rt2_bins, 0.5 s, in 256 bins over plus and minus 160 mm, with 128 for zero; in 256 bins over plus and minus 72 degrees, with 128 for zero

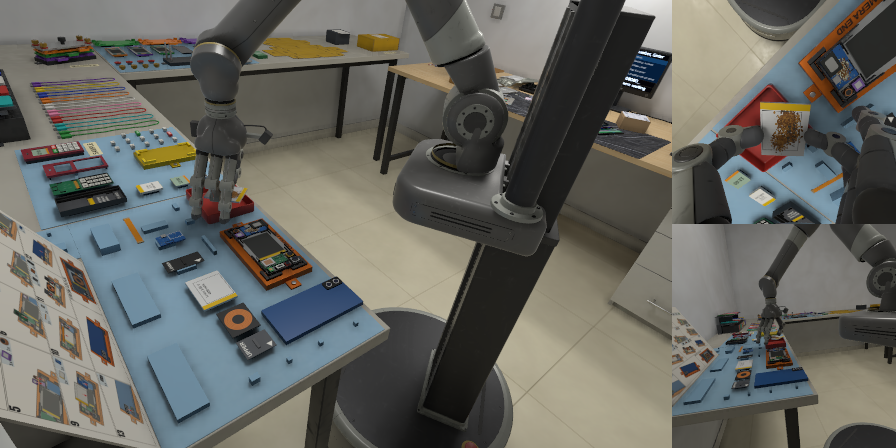R 524 199 62, -1 0 -100, -26 97 0, 50, tips 0 -37 161, 30 97 175, 0 36 163, -30 95 176. Base. Camera 47 863 534, 25 -79 -56, -92 -37 10

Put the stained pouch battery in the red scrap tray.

0 153 112 100 127 128 142 197 128 128 128 128 127 128 128 128 128 128 128 128 128 128 128
